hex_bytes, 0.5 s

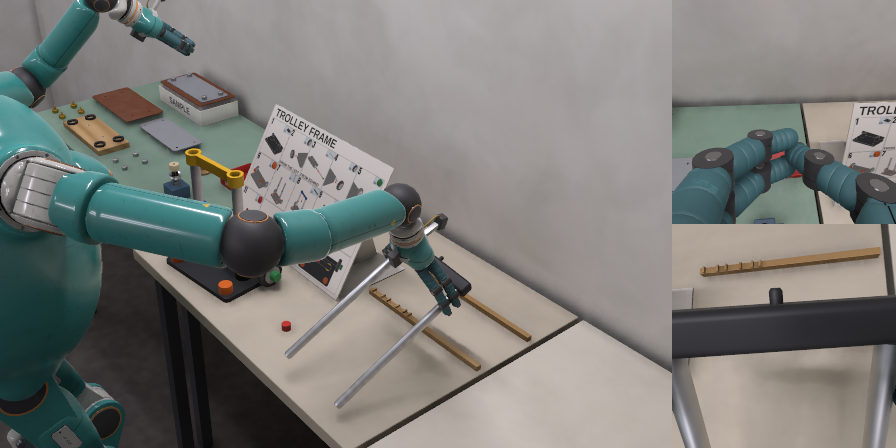R 151 913 1305, 21 91 37, 63 16 -76, 126, tips 0 -86 139, 12 83 141, -12 83 141. L -348 671 1902, 66 63 40, 52 -1 -85, 0, tips 0 9 142, 12 2 144, -12 2 144. Base. Camera 1823, 0 52 86, 100 1 0

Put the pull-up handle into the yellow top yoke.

80080080080080080000080080080080080C800800800800800800800800800800FFF8008A184D8007838438007838435C6C6F762
